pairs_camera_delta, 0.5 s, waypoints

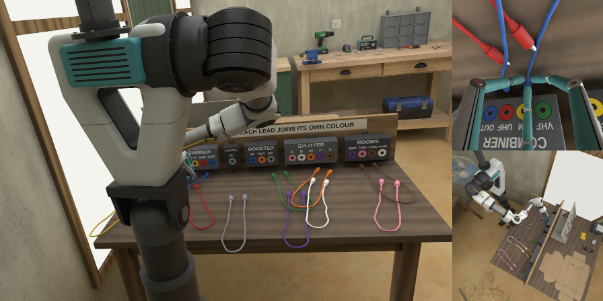R -138 101 1309, 29 51 81, -71 -46 54, 13, tips 0 -13 200, 11 6 200, -11 6 200. Base. Camera 616, -11 -91 -40

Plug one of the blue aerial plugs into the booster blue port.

position x=-1 y=+8 z=+2 rotation rx=+0.0 ry=-0.1 rz=+0.1 grip=-13 thumb thumb_x=+0 thumb_y=+10 thumb_z=+0 index index_x=-9 index_y=-5 index_z=+0 middle middle_x=+8 middle_y=-4 middle_z=+0 | base forward=+0 left=+0 turn_left=+0.0
